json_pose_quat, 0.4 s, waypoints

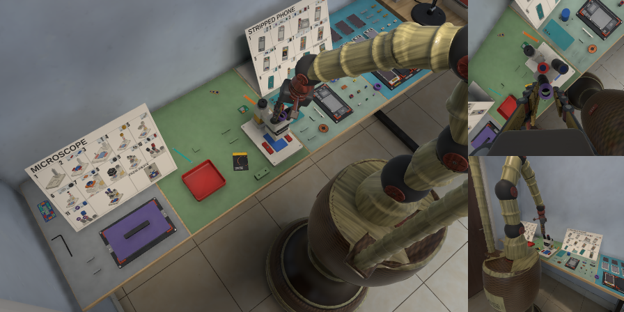R 444 -14 1074, 18 -4 -98, -82 -56 -13, 31. Base. Camera 119 619 2092, 29 -35 -89, -73 -68 3
{"arm": {"position": [0.444, -0.014, 1.074], "rotation": [0.025, -0.880, 0.466, -0.091], "gripper": 0.031}, "base": [0.000, 0.000, 0.000]}

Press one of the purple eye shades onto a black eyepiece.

{"arm": {"position": [0.446, -0.015, 1.072], "rotation": [0.024, -0.880, 0.466, -0.091], "gripper": 0.000}}
